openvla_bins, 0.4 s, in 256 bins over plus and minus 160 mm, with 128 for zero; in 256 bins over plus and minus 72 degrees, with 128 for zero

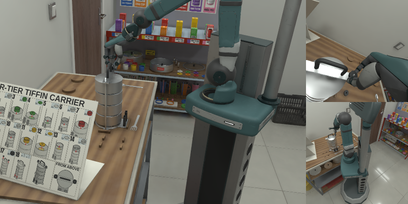R -171 -154 1348, -11 93 35, -90 -24 35, 10, tips 23 28 124, 15 61 125, 6 44 66. Base. Camera 1620, 6 -89 -45

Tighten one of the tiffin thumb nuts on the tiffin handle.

128 129 126 151 104 110 0 130 122 131 127 132 131 128 129 127 128 128 128
